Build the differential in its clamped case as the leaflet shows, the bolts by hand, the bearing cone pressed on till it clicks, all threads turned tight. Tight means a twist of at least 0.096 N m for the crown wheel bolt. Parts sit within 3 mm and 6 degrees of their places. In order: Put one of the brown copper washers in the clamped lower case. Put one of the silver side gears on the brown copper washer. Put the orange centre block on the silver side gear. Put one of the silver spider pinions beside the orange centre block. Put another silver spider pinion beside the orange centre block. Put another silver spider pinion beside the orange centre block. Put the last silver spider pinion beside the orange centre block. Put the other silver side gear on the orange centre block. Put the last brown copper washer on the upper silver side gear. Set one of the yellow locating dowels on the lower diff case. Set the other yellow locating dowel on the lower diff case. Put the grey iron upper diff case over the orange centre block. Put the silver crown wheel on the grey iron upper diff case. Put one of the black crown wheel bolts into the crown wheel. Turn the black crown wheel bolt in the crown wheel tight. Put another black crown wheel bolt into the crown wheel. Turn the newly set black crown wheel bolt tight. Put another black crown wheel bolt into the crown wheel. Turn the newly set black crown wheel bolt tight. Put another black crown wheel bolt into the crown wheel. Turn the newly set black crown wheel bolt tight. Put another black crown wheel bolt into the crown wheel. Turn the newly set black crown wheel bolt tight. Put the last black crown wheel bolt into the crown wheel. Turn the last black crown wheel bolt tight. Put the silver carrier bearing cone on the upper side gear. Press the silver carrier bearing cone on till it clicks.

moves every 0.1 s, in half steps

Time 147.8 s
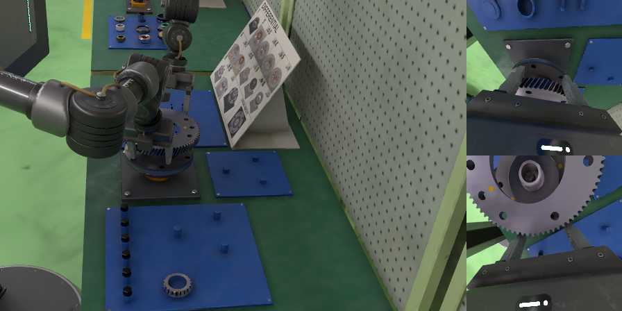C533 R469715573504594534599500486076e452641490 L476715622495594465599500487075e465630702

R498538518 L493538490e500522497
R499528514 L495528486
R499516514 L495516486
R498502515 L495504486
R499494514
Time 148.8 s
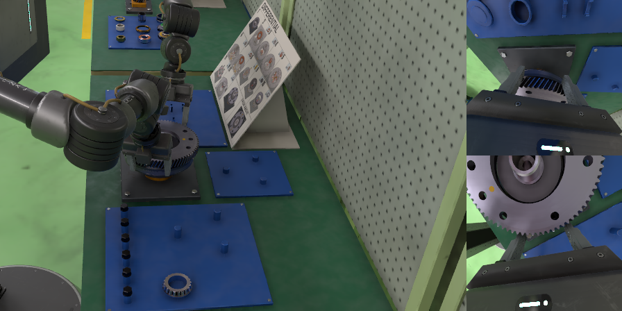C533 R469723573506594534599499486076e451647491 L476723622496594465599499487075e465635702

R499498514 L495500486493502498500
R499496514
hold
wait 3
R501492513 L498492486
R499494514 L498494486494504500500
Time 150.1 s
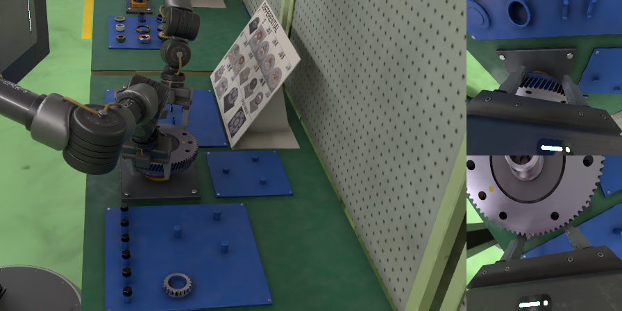C533 R469725573506594534599499486076e451649491 L475725622496594465599499487075e465637702

hold
hold
R502492514 L498494486
R501496516 L498498486
R499502514 L496502487
R499504514 L495506486
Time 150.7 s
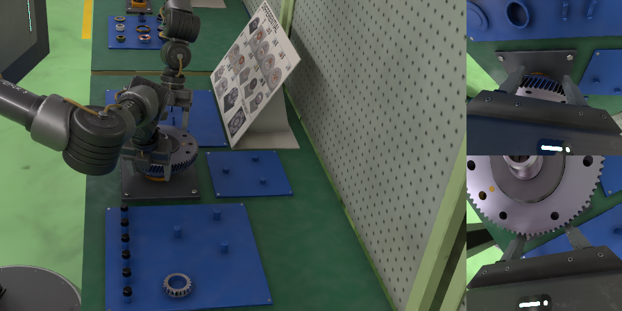C533 R469727573506594534599499486076e451650491 L476727622496594465599499487075e464638702

R499506514 L495506486
R499504514 L497506484
R501498513
R501498513
hold
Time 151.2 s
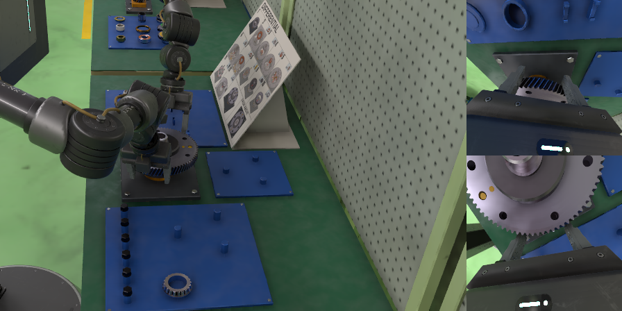C533 R469729573506594535599499486077e450652491 L476729622496593464599499487075e464640702

hold
hold
R496498493 L500498506
R493492471501500499500 L503492527499502499500
R491468451489500502500 L505468547513502499500
R493436447473500506500e523414511 L506438551527502497500e513436494
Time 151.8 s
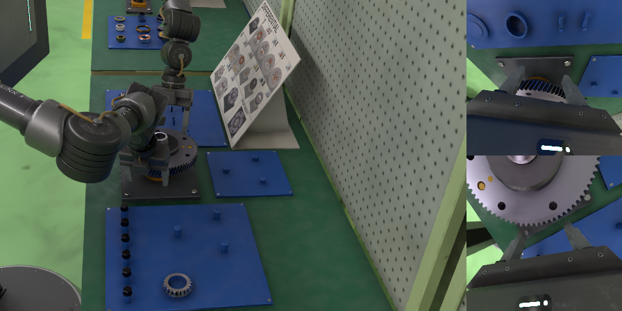C533 R468727568506594533599499486076e449650487 L476726627496594467599499486075e462638705

R493414447461498508500e537364545 L508416554539500495500
R492408443457500509500 L510408559544500495500
R491418449461500508500e517354555 L507418553540500497500e523412460
R492440461470500505500e506378548 L505438539530500497500e516424464
R497462476481500503500e501424531 L503464521517500498500e509450474
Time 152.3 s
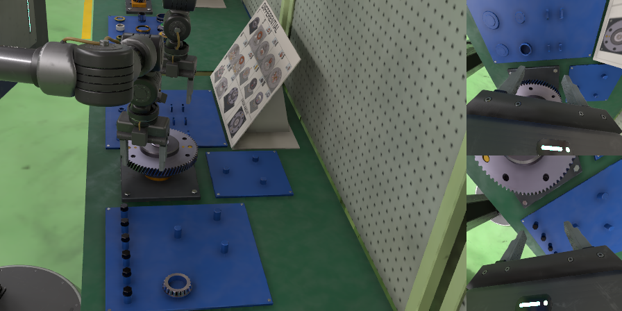C533 R466707556501600503599499486076e455617498 L478707640500600497599500486075e468617698

Re499474511
L501498501
L500500500
hold
B499500504
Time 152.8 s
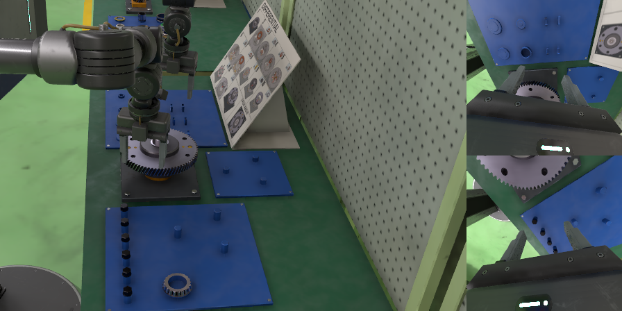C533 R466705555500600500599500486076e455614500 L478705641500600499599500486075e468614696

B495500516
B490500534
R497498505 L497498505 B486499550
L494498508 B482499562
B481499567
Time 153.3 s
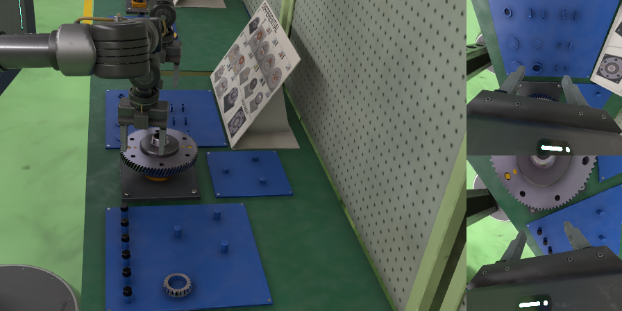C533 R464705571500600500600500500076e460614515 L464705657500600500600500499075e446614711

B481499566
R500500497 B482499561
B485499550
B489500535
L503500497 B494500518
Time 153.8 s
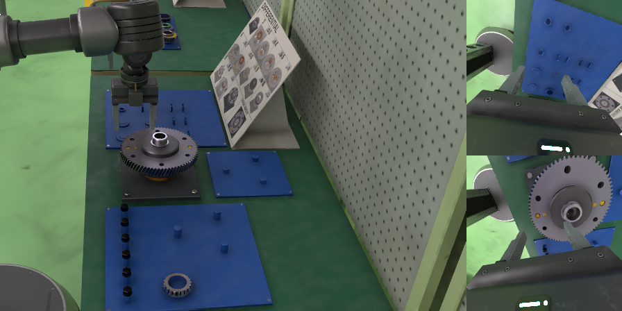C533 R456705594500600500598500520076e464614538 L438705678501600499598500519075e411614727

R503502495 L504500496501500501500
L506500495
hold
L500500500
hold
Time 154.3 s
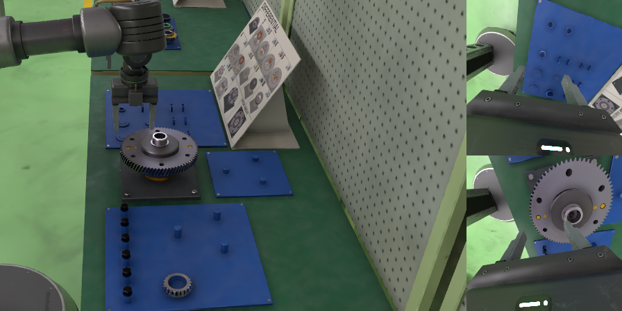C533 R456705594500600500598500521076e464614538 L438705678500600500598500520075e410614727

hold
hold
R501500499
hold
hold
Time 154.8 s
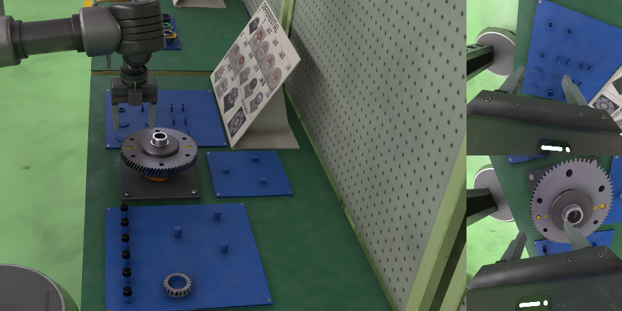C533 R456705594500600500598500521076e464614538 L438705678500600500598500520075e410614727

R499500487500486500496e499486490
R499502472500468500491e498472480
R498502450500450500500e499474463
R498504438500436500487e500482452
R498504432500430500500e500488441
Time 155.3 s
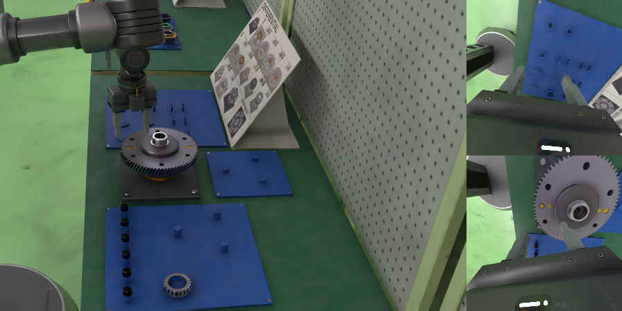C533 R456706585500600500586500550062e464610532 L438705679500600500598500520075e410614727

R500504431500428500495e499490436
R498504432501426501500e496492436
R500506431500426500495
R501508435500426500500
R499514439499426501494
